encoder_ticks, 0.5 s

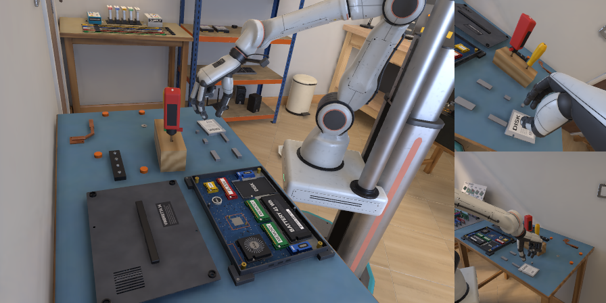R joints 12 -18 136 25 45 -75, 468 18 878, -1 0 -100, 89 46 -1, 30, tips 22 41 177, 34 92 179, 9 93 178, -14 57 94, -31 55 85. Torso joints 356. Base. Camera 360 1015 1345, 3 -85 -52, -99 -11 13
2181,1840,3593,2336,2561,1194,30,22,41,177,34,92,179,9,93,178,-14,57,94,-31,55,85,356,0,0,2048

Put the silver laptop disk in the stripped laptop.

2260,1889,3589,2405,2610,985,56,22,28,177,34,105,178,9,105,178,-14,57,94,-30,55,85,356,0,0,2048
